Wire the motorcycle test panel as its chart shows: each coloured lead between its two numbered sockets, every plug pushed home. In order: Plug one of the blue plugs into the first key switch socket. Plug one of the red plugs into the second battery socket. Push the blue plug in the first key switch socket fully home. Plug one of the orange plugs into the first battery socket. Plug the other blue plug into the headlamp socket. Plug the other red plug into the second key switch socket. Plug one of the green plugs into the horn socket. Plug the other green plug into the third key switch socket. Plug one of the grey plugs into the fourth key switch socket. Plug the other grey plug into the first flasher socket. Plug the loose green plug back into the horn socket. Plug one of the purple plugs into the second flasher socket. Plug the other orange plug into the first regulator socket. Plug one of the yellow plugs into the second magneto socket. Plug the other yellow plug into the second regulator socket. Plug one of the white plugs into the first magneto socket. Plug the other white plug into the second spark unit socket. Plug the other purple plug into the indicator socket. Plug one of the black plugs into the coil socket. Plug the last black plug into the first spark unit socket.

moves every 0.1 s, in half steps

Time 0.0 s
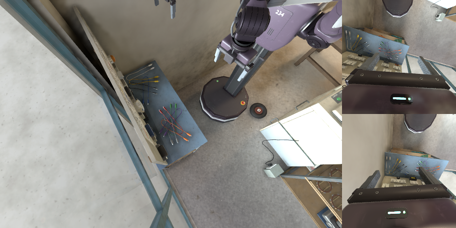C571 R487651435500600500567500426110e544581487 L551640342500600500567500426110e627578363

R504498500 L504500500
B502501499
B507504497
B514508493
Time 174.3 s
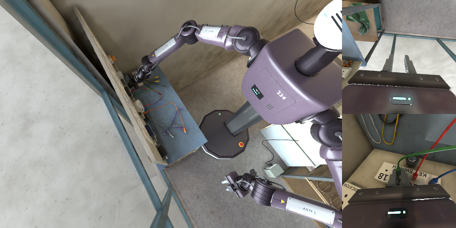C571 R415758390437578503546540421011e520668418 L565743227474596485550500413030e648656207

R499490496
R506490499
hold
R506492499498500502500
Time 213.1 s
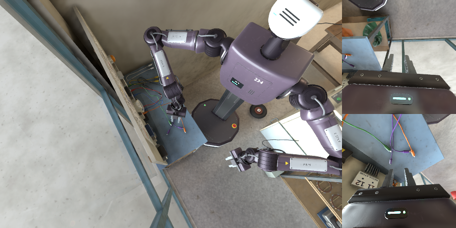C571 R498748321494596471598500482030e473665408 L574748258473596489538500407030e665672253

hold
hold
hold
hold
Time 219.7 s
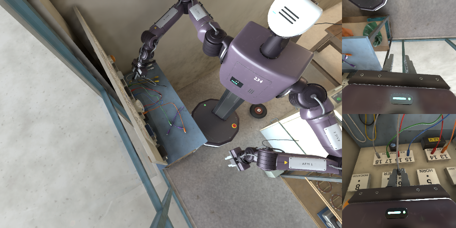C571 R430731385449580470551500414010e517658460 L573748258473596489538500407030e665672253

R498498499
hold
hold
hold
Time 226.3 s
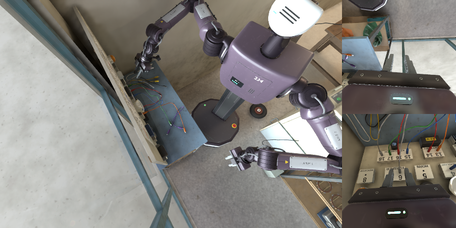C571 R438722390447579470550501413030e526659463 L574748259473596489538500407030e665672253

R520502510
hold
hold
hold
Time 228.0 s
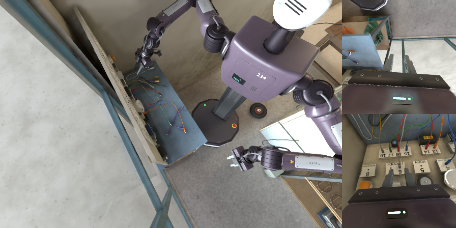C571 R439713391447579470550501413030e529652464 L574738258473596489538500407030e665665253

R503456499e496460500 L502456501e498460499
R502460501e496460500 L502462501e498462499
R502462501e498464499 L502464501e498464499
R502460501e498464499 L502462501e498464499
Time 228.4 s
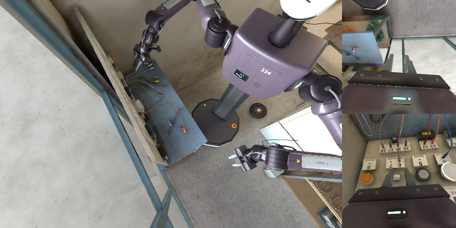C571 R439704391447579470550501413030e529643464 L574729259473596489538500407030e664656253

R503462499e496464500 L503462499e500464500
R504462500e496462500 L503464499e500464500
R502462501e498464499 L503464499e500464500
R502460501e498460499 L502460501e498460499
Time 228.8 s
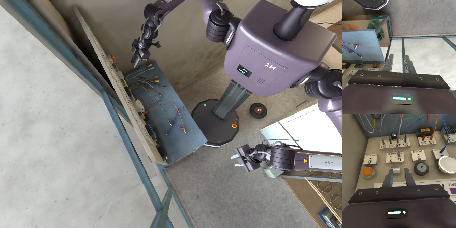C571 R439696391447579470550501413030e529635464 L574721258473596489538500407030e665648253

R502458501e496458500 L502458501e498458499
R504460500e496460500 L502462501e500460500
R504470500e498460499 L503470502e499464502
R504484500e496474500 L503484502e500476500
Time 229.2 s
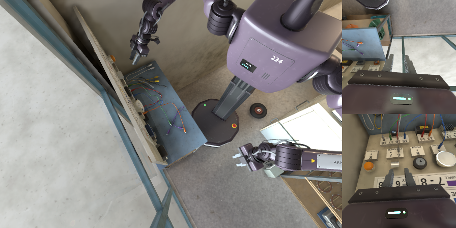C571 R439689391447579470550500413030e529626464 L573714259473596489538500407030e664639253

Le498494499
L503498499
R502496501
hold
hold
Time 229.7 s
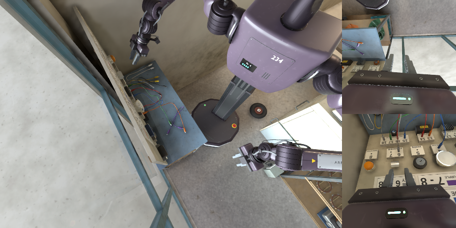C571 R439689391447579470550501413030e529625464 L574714258473596489538500407030e665638253

R518514490500490500500
R537534476500476500500
R552554462501462498500
R565568454501454498500
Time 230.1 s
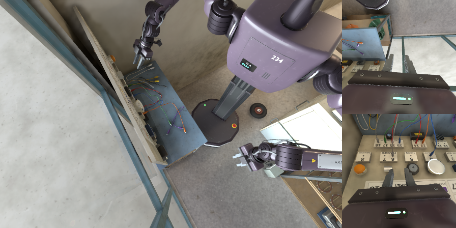C571 R446696386453580462564501423030e530625464 L574714259473596489538500407030e665638253

R571574443501450498500e482502495
R573572437501450498500e464508489
R569564428501452498500
R567558420501456498500
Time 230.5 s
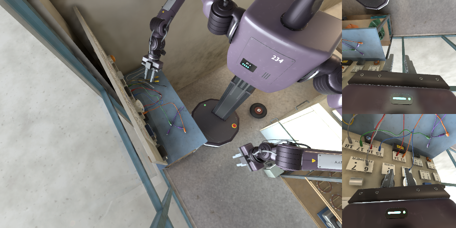C571 R461712371472581448588500452030e522625462 L574714259473596489538500407030e664639253

R565552413500460500500
R562548409500462500500
R561544408503462499500e387490431
R559546410503462499500e384490410
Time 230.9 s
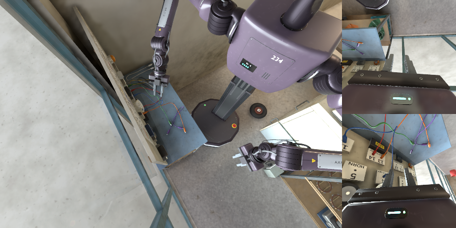C571 R474724351488582443598500480030e501625451 L574714259473596489538500407030e664638253

R560554413500464500500
R556564419500468500500
R543582440500476500500e434538399
R528600463500484500500e451550405
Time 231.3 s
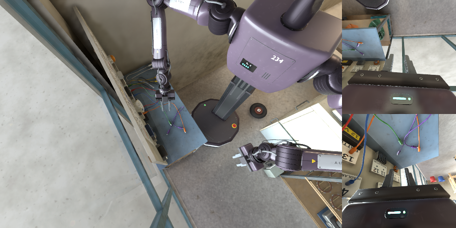C571 R485739334502582443600500505030e481629428 L574714258473596489538500407030e665638253

R517610485
R503610495
R502600501
R500582500
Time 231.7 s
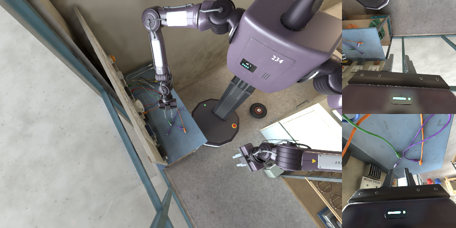C571 R487763331505582443600500508030e477642412 L574714258473596489538500407030e665638253

R498558499
R499536497
R500516500
R502504501
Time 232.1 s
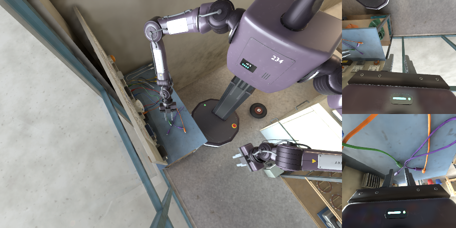C571 R487772330505582443600500508030e477649406 L574714258473596489538500407030e665638253

hold
hold
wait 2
R499498502
hold
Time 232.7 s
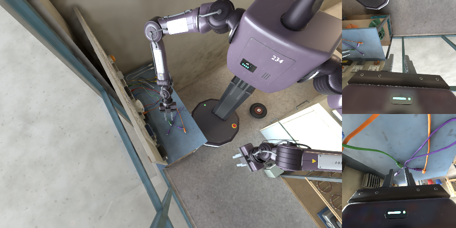C571 R487773330504582443600500507030e477649406 L574714258473596489538500407030e665638253

R499500502
hold
hold
R502498501
R502506494
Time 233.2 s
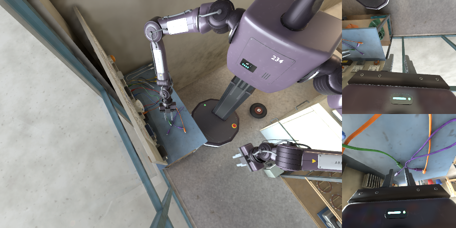C571 R486773330504582443600500507030e477649406 L574714258473596489538500407030e665638253

R503522481500502500500e501520468
R503532476e504528460
R501532487e508528469
R502522497
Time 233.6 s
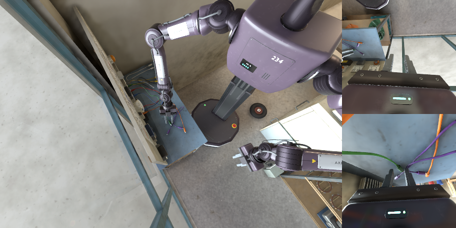C571 R487778326504582443600500507030e478654400 L574714258473596489538500407030e665638253

R502510501
hold
R502502501499502502470
hold
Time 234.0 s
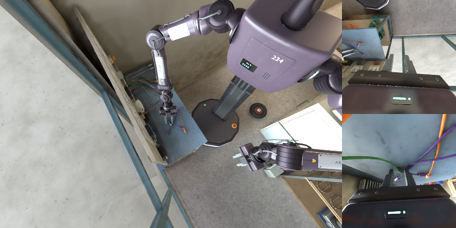C571 R487780326504581442600500506030e479655399 L574714259473596489538500407030e665638253

R502502501502500501500
hold
hold
hold
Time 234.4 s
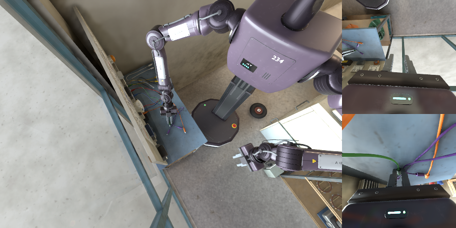C571 R487780326504582443600499506011e479655399 L574714258473596489538500407030e665638253

hold
hold
hold
hold
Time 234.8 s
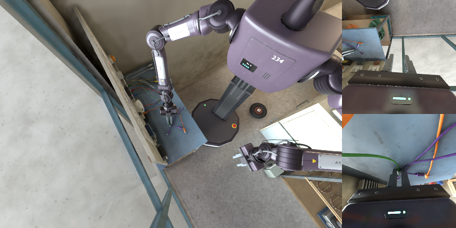C571 R487780326504582443600499506011e479655399 L574714258473596489538500407030e665638253

R497478505
R496450510
R499422516500508500500
R499400528500516500500
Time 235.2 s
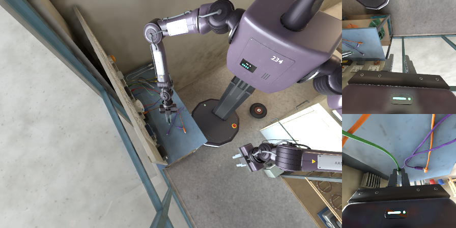C571 R486773327503582443600500505011e477648406 L573714258473596489538500407030e665638253

R500390538498524499500e503428582
R499390542498532499500
R498392548500538500500
R493394552500540500500
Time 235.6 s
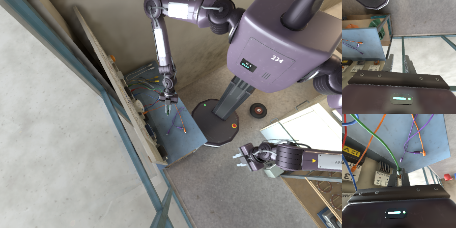C571 R486746337489582444598500480011e481633426 L574714259473596489538500407030e665638253

R487402558500546500500
R481414568500552500500
R466440576499556502500
R451468580499560502500
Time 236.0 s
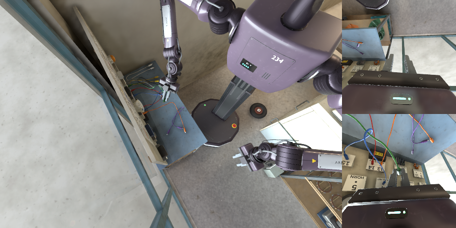C571 R481728352468582452584500445011e493622444 L574714259473596489538500407030e665638253

R430490574498556499500e531488526
R408502560499550502500e515498514
R393508541499538502500e497508498
R391510523499528502500e484512485
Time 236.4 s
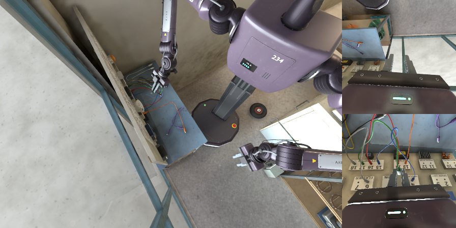C571 R465728364454581465560500420011e497620448 L574714259473596489538500407030e665638253

R405508504499518502500
R425506491500510500500
R450504485
R469502485
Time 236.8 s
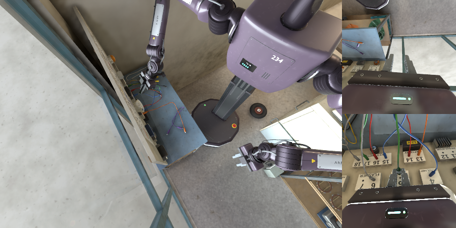C571 R445730364450581470550499414011e492623443 L573714258473596489538500407030e665638253

R486500491
hold
hold
hold
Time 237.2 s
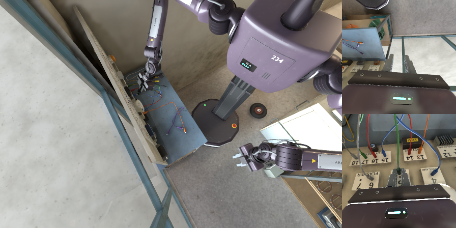C571 R442730363450581470550500414011e490624441 L574714259473596489538500407030e665638253

hold
hold
R504498500
hold
R504498500
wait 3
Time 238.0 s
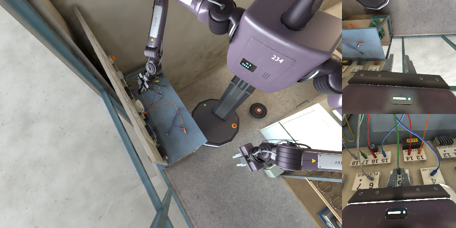C571 R442730363450581470550500414011e490624441 L574714259473596489538500407030e665638253

R495498497501500503500
R485498493501502503500
R481498488
R481498488
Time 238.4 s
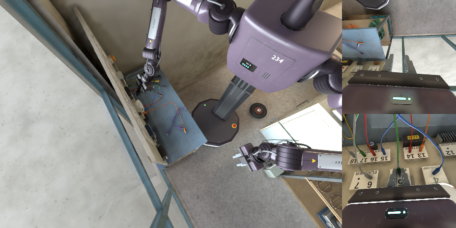C571 R439730361449581471550500413011e489624439 L574714259473596489538500407030e665638253

R485498490
R488496493
R490496494
R490498494
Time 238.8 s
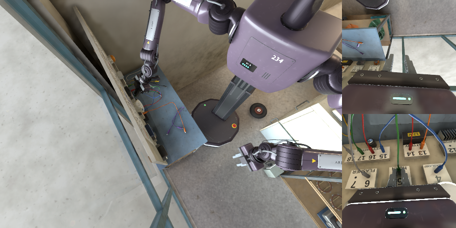C571 R436730359449581471550501413011e487625438 L574714259473596489538500407030e665638253

R486498491
R485498490
R480498490
R480498490
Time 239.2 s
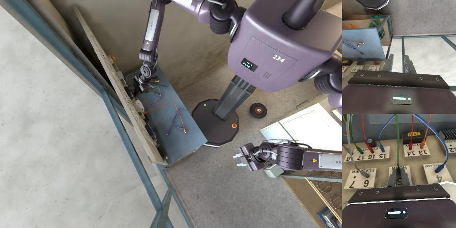C571 R435730359450582472550501413011e486625436 L574714259473596489538500407030e664638253

R480496490
hold
hold
hold
R486494491502500497500
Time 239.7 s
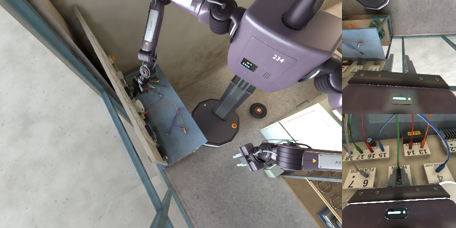C571 R435731358450582472550501413010e486626436 L574714259473596489538500407030e664638253

R486494491505500492500
R485494493499494497500
R485496493493488507500
R485498493489490517500
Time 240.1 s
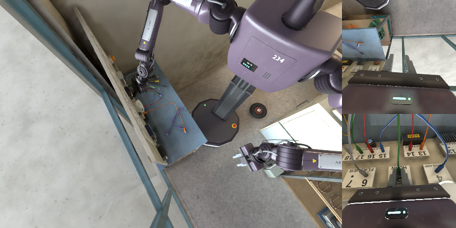C571 R434730358455584471554500416011e486625436 L574714258473596489538500407030e664638253

R485498493487498520500
R486498491489506517500
R486498491493514512500
R488496490497518505500
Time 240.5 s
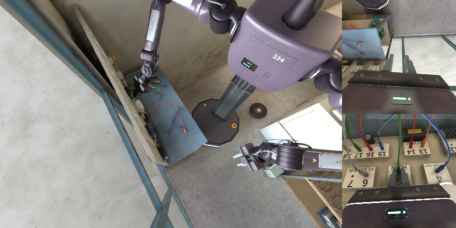C571 R435731358447578468552501415011e486626436 L574714259473596489538500407030e664638253

R488496490499516497500
R486494489503510492500
R486494491505502489500
R485494493504494490500
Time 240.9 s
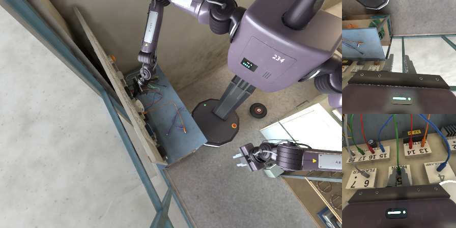C571 R435730358450583476545501411011e485626434 L574714259473596489538500407030e664638253

R485494493500488496500
R485496493494492506500
R486498491490498515500
R488496493491500514500
